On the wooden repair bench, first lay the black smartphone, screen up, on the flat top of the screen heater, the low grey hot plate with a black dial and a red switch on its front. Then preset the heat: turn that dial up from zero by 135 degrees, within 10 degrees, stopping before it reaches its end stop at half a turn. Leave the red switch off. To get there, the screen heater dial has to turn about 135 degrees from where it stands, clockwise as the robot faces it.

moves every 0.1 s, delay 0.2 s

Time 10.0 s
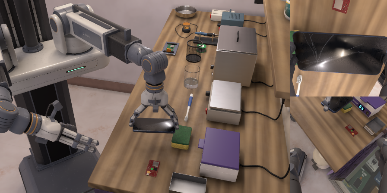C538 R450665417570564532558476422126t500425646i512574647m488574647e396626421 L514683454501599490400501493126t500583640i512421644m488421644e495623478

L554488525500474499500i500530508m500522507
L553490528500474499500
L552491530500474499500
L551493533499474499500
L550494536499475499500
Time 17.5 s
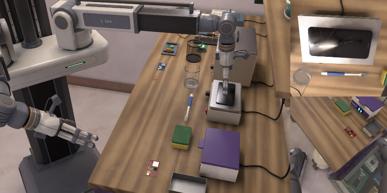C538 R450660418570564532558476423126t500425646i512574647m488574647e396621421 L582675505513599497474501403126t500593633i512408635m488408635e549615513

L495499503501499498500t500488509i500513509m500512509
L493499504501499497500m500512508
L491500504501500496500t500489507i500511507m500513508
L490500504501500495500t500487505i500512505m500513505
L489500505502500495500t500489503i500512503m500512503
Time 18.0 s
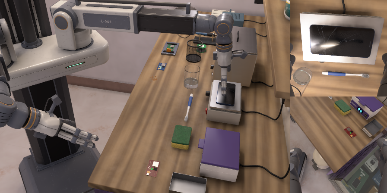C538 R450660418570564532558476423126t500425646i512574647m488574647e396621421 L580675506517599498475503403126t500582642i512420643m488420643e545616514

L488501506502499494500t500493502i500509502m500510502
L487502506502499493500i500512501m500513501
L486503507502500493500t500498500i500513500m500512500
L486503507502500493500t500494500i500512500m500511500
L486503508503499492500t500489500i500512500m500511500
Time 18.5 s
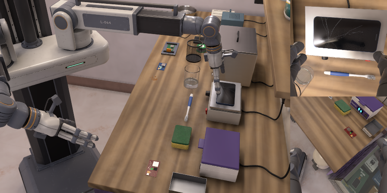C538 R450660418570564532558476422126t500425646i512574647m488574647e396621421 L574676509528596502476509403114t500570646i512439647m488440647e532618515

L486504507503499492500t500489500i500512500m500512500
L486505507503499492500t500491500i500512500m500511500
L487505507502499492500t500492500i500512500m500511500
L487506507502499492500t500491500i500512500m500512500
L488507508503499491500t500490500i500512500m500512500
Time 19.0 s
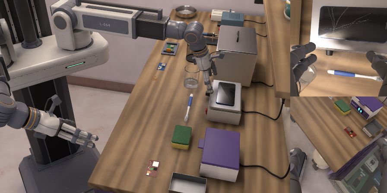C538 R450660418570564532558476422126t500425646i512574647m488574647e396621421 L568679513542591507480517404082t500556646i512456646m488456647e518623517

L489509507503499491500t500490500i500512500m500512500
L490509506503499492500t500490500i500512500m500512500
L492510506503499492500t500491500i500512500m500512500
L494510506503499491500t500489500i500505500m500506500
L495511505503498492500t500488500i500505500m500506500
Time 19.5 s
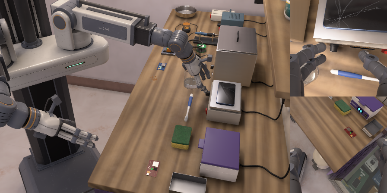C538 R450660418570564532558476422126t500425646i512574647m488574647e396621421 L563684516555583513485525404050t500541646i512474647m488474647e506631518

L496511504503498492500t500488500i500504500
L497511504503499492500t500487500
L498511504503499493500t500493498i500506499m500507498
L499511503502499494500t500496500i500501500m500501500
L499510503502499494500t500498500i500499500
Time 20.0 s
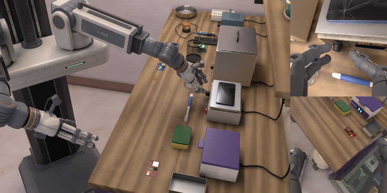C538 R450660418570564532558476422126t500425646i512574647m488574647e396621421 L561690518565574518491531405028t500525646i512480647m488480647e499639518

L499509503502499494500
L500508502502499495500
L500507501501499496500t500499500m500499500
L500504501
L499502501500500499500
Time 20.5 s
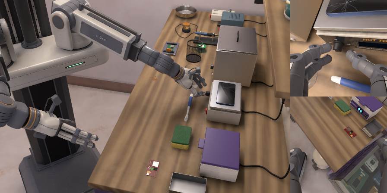C538 R450660418570564532558476422126t500425646i512574647m488574647e396621421 L562696519572566522496535407024t500522646i512480646m488481647e496647517

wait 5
L500499501
hold
L500499501
hold
hold
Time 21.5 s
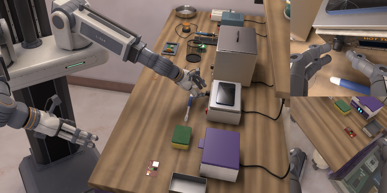C538 R450660418570564532558476422126t500425646i512574647m488574647e396621421 L562697520573565522497536407024t500521646i512480646m488480647e496649517

L502502503495500498500
L504505506489501497500
L506508507484502497500
L506509507482503497500
L506507506481502496500
L505505504481501497500
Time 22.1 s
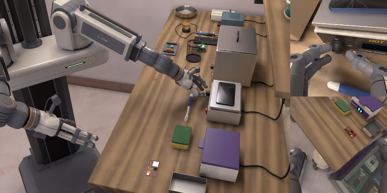C538 R450660418570564532558476422126t500425646i512574647m488574647e396621421 L564700522576565507495516401024t500521646i512480646m488480647e496651526

L504503503483500497500
L503502502485500498500
L502501501488500498500
L502500501491500498500
L502499501495500499500
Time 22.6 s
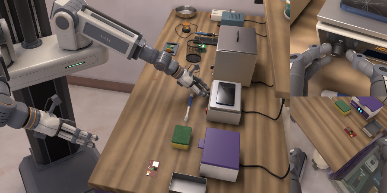C538 R450660418570564532558476423126t500425646i512574647m488574647e396621420 L567703523579561489495488401024t500521645i512480646m488480647e496654534

hold
L501499500
hold
Lt500497500i500504500m500505500
Lt500496500i500505500
Lt500496500m500505500
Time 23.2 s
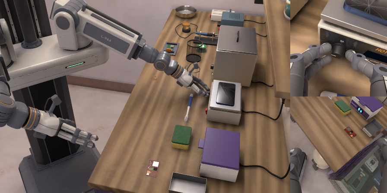C538 R450660418570564532558476423126t500425646i512574647m488574647e396621421 L567703523580559485495482402023t500520645i512480646m488480647e496656537

Lt500499500i500505500m500506500
Li500501500m500501500
Lt500490496i500507497m500508496
L500500500501500500500t500480491i500515494m500515493
L500500500504500499500t500473486i500520491m500521490
L499499500507500498500t500475487m500518492
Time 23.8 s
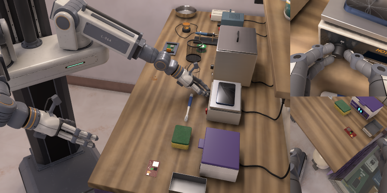C538 R450660418570564532558476423126t500425646i512574647m488574647e396621421 L567703523580559485495482402014t500517645i512485646m488486646e496656537

L499500499511500497500t500475487m500516494
L499500499515500496500i500519491m500514494
L499500499520500495500i500520491
L499500499524500494500
L500500500526500493500
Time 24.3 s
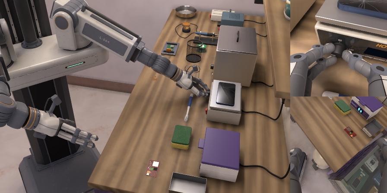C538 R450660418570564532558476422126t500425646i512574647m488574647e396621421 L566703523582557496494501400009t500514644i512486646m488490645e494657532

L500500500526500492500
L500500500525500492500
L500499500523500493500
L500499500520500495500
L500498500517500496500
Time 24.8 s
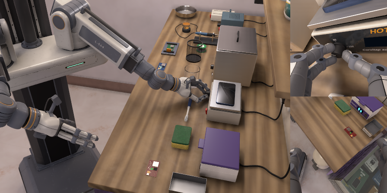C538 R450660417570564532558476422126t500425646i512574647m488574647e396621421 L566704522589542519498546411009t500514644i512486646m488490645e492664521

L499498500510500497500
hold
L499497501
hold
Lt500482492i500516493m500510496
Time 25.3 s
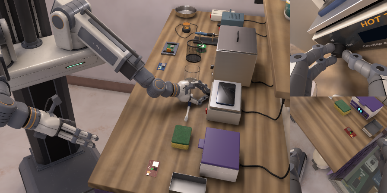C538 R450660417570564532558476422126t500425646i512574647m488574647e396621421 L567704522591533527501562422009t500514644i512486646m488490645e492670516

Lt500494498i500506498m500503499
Lt500501500i500499500m500499500
Lt500502500i500498500m500497500
L500498501499500500500t500502499i500496500m500496500
L500499501492500502500
L500498501485500504500m500497500
L500497502479500506500
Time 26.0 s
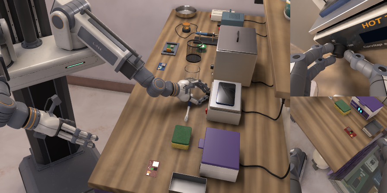C538 R450660418570564532558476422126t500425646i512574647m488574647e396621421 L566704522590535525500559419016t500518644i512483646m488487645e492669517

L500497502475500507500
L499498502472500508500
L499498502471500508500
L500497502474500507500t500500501i500499500m500498501
L501497502478501506500t500501501m500496501
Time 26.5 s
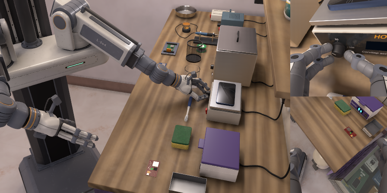C538 R450660418570564532558476422126t500425646i512574647m488574647e396621420 L566703523584553505495516401017t500518644i512482646m488485645e493659527

L501498502482501505500t500502501i500499500m500496501
L501499501485500504500t500502501m500497501
L500499501488500503500t500502501
L499499500490500503500i500499500
L500499500493500502500m500499500
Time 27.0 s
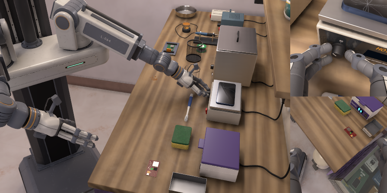C538 R450660418570564532558476423126t500425646i512574647m488574647e396621420 L567703523580559488495486401021t500519645i512481646m488481646e496656535

L500499500t500502500
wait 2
Lt500502501m500501500
Lt500497501i500504500m500505500
hold
Lt500496500i500504500m500505500
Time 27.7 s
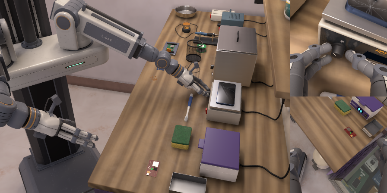C538 R450660418570564532558476423126t500425646i512574647m488574647e396621421 L567703523579559483495478403023t500520645i512480646m488481646e496655538

Lt500495500i500499500m500505500
Lt500495500i500499500m500499500
L500499500501500500500t500495498i500505499m500504498
L500500500503500499500t500485493i500513496m500513495
L500500500506500498500t500477487i500520492m500521491
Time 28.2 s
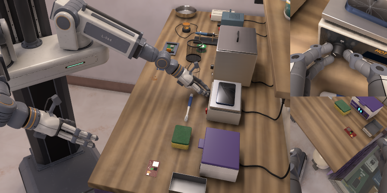C538 R450660418570564532558476422126t500425646i512574647m488574647e396621421 L567703523579559483495478402016t500516646i512482647m488484647e496655537

L499499500509500497500t500475486i500521491m500520491
L499499500511500497500t500475486i500521491m500516493
L499499500513500496500i500521491
L498499500516500495500
L498499500520500495500t500476487
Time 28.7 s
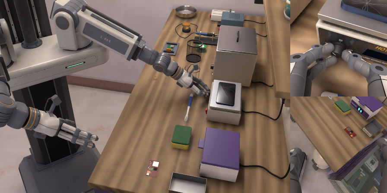C538 R450660418570564532558476422126t500425646i512574647m488574647e396621421 L567703523581558490495491401009t500513644i512484646m488490645e495656534

L499499499523500494500
L499499500524500493500
L499499500523500493500
L499499500522500494500
R499498501 L499498500521500494500
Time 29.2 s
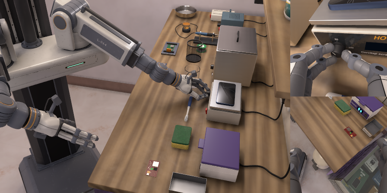C538 R450660417570564532558476422126t500425646i512574647m488574647e396621421 L566704522587548512496531405008t500513644i512485646m488490645e493662522

L499498500518500495500
L499498500515500496500t500477488m500514493
L499498500509501497500t500482492i500516494m500510496
hold
Lt500480490i500518492m500512495
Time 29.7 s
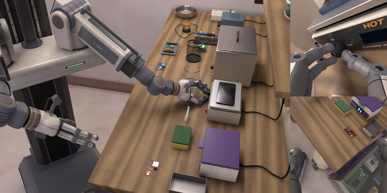C538 R450660418570564532558476422126t500425646i512574647m488574647e396621421 L567704522590535526500559419008t500513644i512485646m488490645e492669517

L499497500500500500500t500477488i500520491m500513494
Lt500475487i500521490m500514493
Lt500479489i500518492m500512494
Lt500491496i500508497m500505497
Lt500501500i500499500m500499500
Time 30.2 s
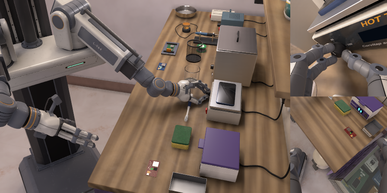C538 R450660418570564532558476422126t500425646i512574647m488574647e396621421 L566704522590534526500561421009t500514645i512485646m488490646e492669516

Lt500502500i500498500m500498500
L500498500499500500500t500503500i500497500m500497500
L500498501493500502500t500503500i500496500m500496500
L500498502485500504500i500498500m500496500
L500498502478500506500
L500498502473500508500m500497500
L499497503471500508500t500501500i500499500m500496500
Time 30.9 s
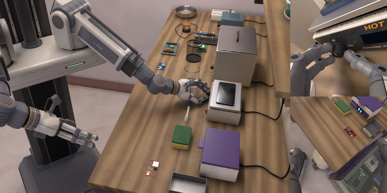C538 R450660418570564532558476422126t500425646i512574647m488574647e396621421 L567703523589539523499553415018t500518645i512481646m488486646e492666518

L499497503470500508500t500502500m500496501
L500497502473500507500
L501498501478500506500
L501499501483501505500m500499500
L501499501488501503500m500499500
